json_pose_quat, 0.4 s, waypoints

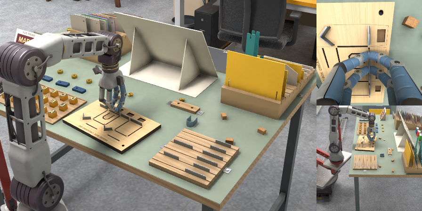R 668 180 884, 0 -1 -100, 94 35 0, 0, tips 18 -7 146, 18 7 146, -18 6 146, -18 -7 146. Base. Camera 124 -1143 1758, 41 74 -53, 87 -50 -3
{"arm": {"position": [0.668, 0.180, 0.884], "rotation": [0.000, 0.572, 0.820, -0.003], "gripper": 0.000, "thumb": [0.018, -0.007, 0.146], "index": [0.018, 0.007, 0.146], "middle": [-0.018, 0.006, 0.146], "ring": [-0.018, -0.007, 0.146]}, "base": [0.000, 0.000, 0.000]}

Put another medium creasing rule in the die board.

{"arm": {"position": [0.668, 0.181, 0.874], "rotation": [0.001, 0.572, 0.820, 0.004], "thumb": [0.018, 0.001, 0.142], "index": [0.018, -0.005, 0.140], "middle": [-0.018, -0.008, 0.140], "ring": [-0.018, 0.006, 0.140]}}
